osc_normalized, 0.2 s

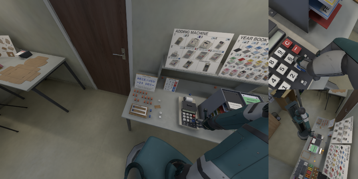R 469 -39 80, 0 54 -84, 35 -79 -51, 0, tips 54 48 116, 21 48 121, 5 37 105. Base. Camera -3 218 850, 46 37 -81, 62 -79 0

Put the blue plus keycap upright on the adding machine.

[0.057, -0.078, -0.077, -0.023, -0.046, 0.000, 1.00, 0.000, 0.000, 0.000, 0.000, 0.000, 0.000, 0.000, 0.000, 0.000, 0.000, 0.000, 0.000]
